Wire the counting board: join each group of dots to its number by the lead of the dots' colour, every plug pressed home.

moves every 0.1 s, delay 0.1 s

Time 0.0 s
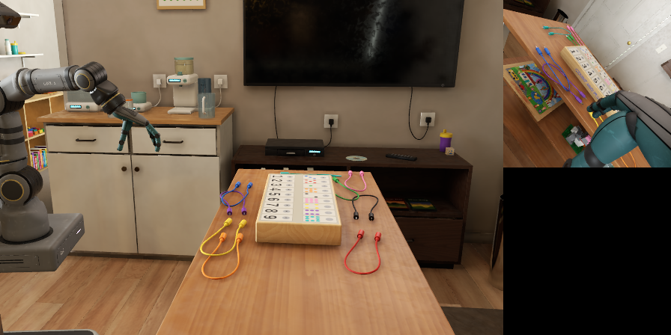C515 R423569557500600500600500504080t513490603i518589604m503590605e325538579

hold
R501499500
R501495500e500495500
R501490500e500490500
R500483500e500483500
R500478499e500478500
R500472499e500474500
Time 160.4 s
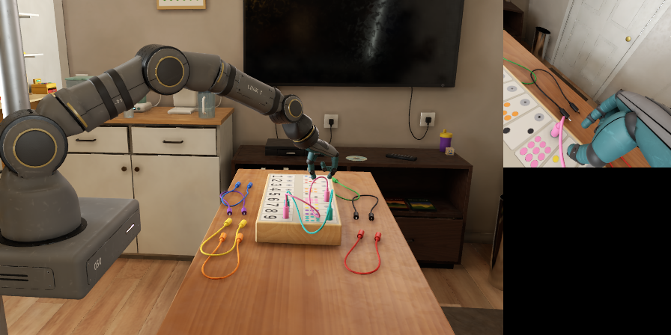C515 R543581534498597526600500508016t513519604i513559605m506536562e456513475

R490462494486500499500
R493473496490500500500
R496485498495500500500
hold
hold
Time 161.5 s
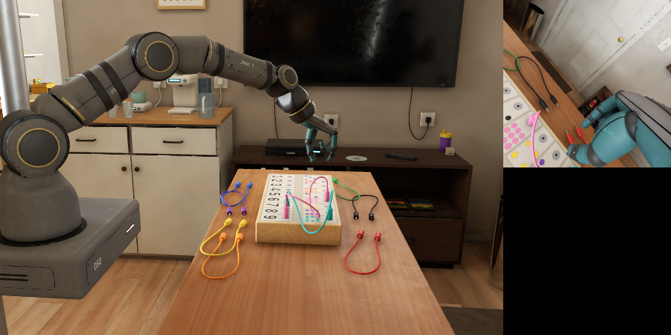C515 R542570525500600504600500505016t513519604i513559605m506536562e451508477

R521499435485507500500
R520500437485506500500
R519500441486506500500
R517500447488505500500
R515500454490504500500
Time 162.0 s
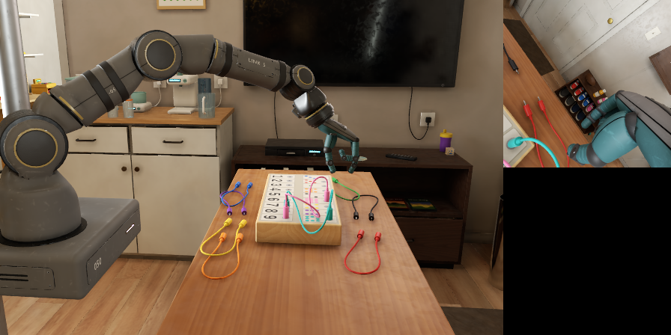C515 R550570500499599485600500496016t513519604i513559605m506536562e454508473

R512500462491504501500
R509499470493503500500
R506499480
R503499489498501500500
hold
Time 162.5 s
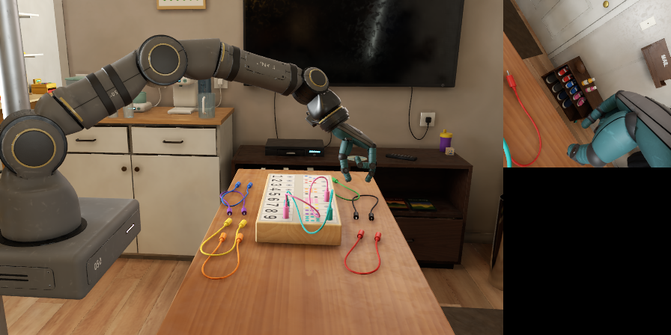C515 R555570485498596473600500491016t513519604i513559605m506536562e457510470

hold
hold
hold
B500505500
B500514500
R500500501 B500526500
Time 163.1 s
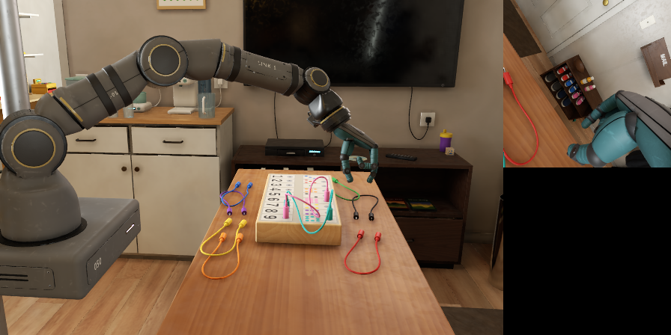C515 R555569484498596473600500491016t513519604i513559605m506536562e457510470

B500537500
B499547501
B499556501
B499563501
B500568500
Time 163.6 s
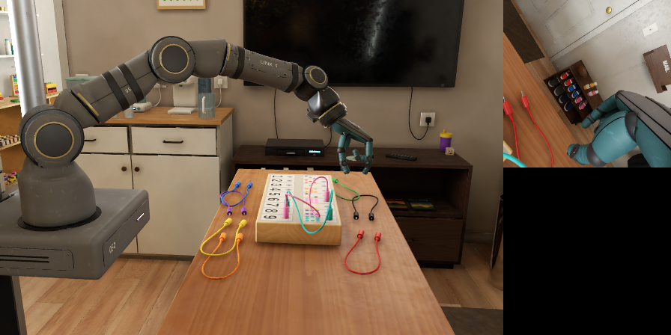C515 R557570504498596473600500491016t513519604i513559605m506536562e459510490

B500571500
B500574501
B499574501
B499572501
B499568500
